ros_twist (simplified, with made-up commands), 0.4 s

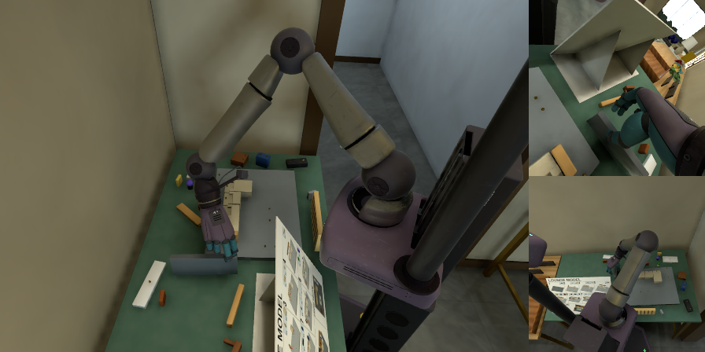R 385 190 121, 0 0 -100, -79 61 0, 36, tips 15 21 125, 24 72 125, 6 72 125, -10 40 66, -21 39 60. Base. Camera 74 635 889, 31 -66 -68, -89 -46 4

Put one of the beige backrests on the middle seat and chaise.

twist: {linear: {x: -0.076, y: 0.083, z: -0.017}, angular: {x: 0.00, y: 0.00, z: 0.72}}
gripper: {position: 0.036}
thumb: {thumb_x: 0.000, thumb_y: 0.000, thumb_z: 0.000}
index: {index_x: 0.000, index_y: 0.000, index_z: 0.000}
middle: {middle_x: 0.000, middle_y: 0.000, middle_z: 0.000}
ring: {ring_x: 0.000, ring_y: 0.000, ring_z: 0.000}
little: {little_x: 0.000, little_y: 0.000, little_z: 0.000}
cmd_vel: {linear: {x: 0.000, y: 0.000}, angular: {z: 0.000}}
